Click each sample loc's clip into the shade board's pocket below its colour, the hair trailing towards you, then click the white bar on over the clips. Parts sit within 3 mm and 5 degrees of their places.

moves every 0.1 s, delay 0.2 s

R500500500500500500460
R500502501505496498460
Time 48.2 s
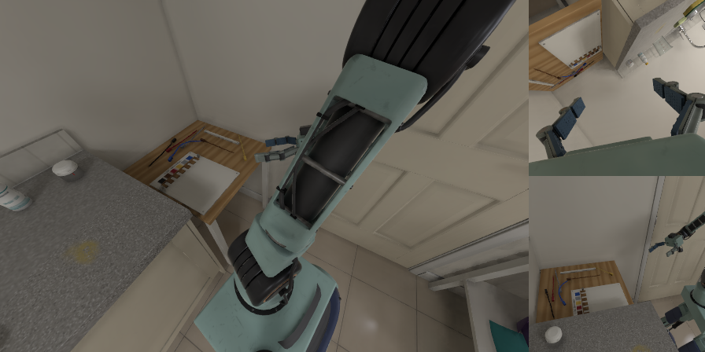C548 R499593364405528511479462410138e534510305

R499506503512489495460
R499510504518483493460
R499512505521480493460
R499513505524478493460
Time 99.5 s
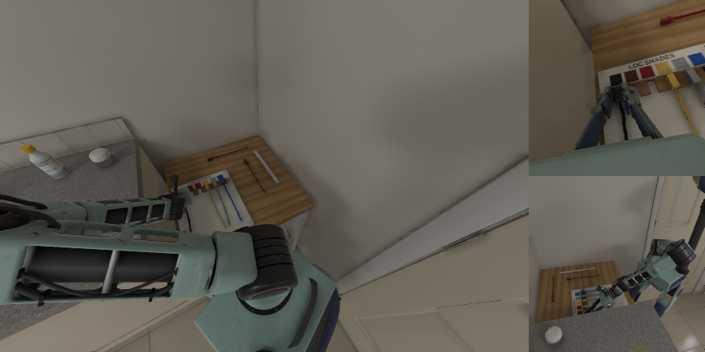C548 R407663368465569563588502547021e422546269

R502483499
R504467500500497499500e521466501
R509467513499487499500e524461532
R514477529498477498500e523468565
R516489540497471498500e521482582
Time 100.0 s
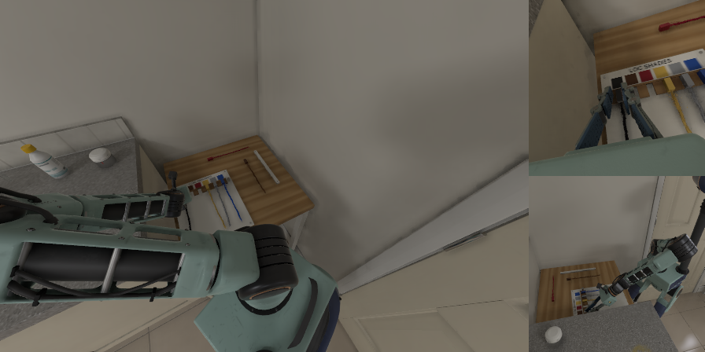C548 R408654369463569562586501551021e429535274

R515495542497468498500e518498583
R516499544497467497500e517510579
R517500545498467497500e515520572
R517499545499468497500e515528566
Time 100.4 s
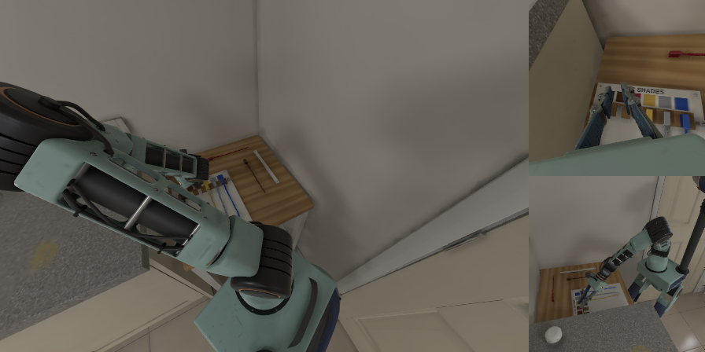C548 R415649385443572539557500582021e436532307

R516499544499468496500e516533560
R515500543500468496500e519537557
R515500544500469496500e523541555
R512500540501472497500
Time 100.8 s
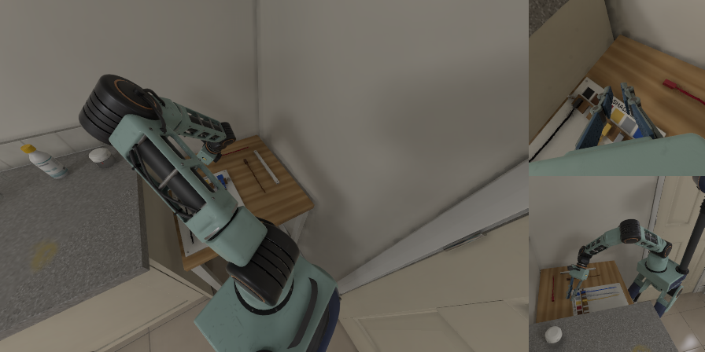C548 R422648405436577508512500599021e443546334

R510500536502475498500
R506501533502479499500
R503504530502484499500
R499506526502488500500
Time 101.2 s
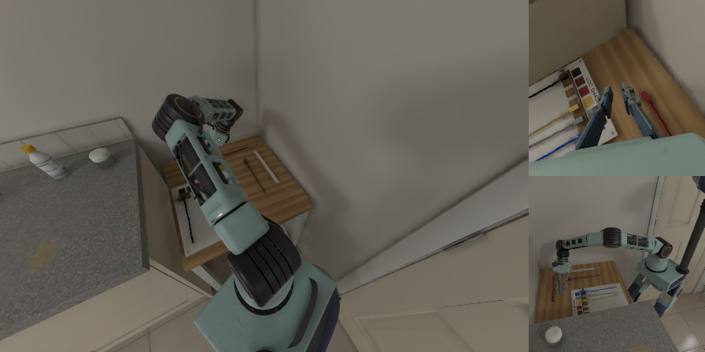C548 R427649421443580483471500596021e456564354

R496506524502490500500
R495507519
R494508515501499501500
R492506511501500502500
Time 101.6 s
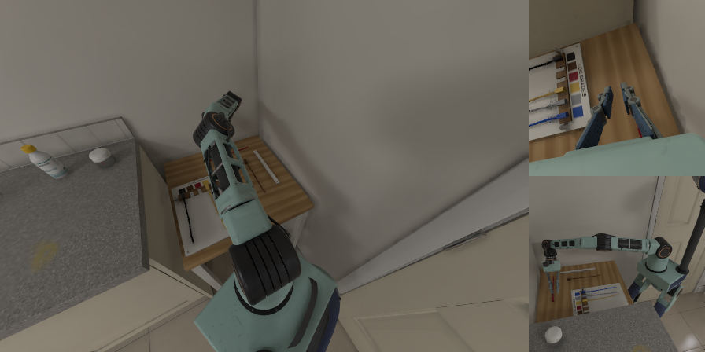C548 R428652431449582473454500589021e470582364

R495504507e527528507
hold
hold
hold
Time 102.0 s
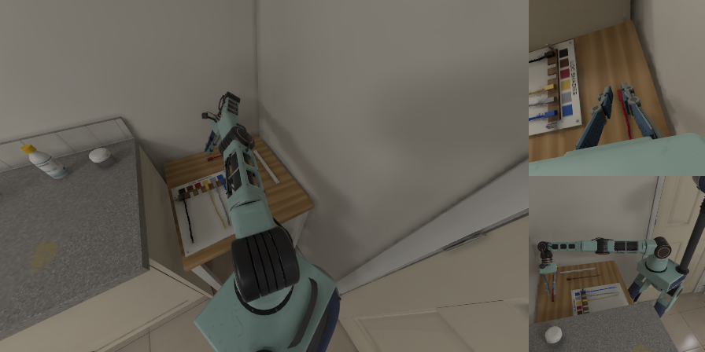C548 R426654434449581473453499588021e480593367

hold
hold
R500513500501500496515e483490496
R501524499503501493500
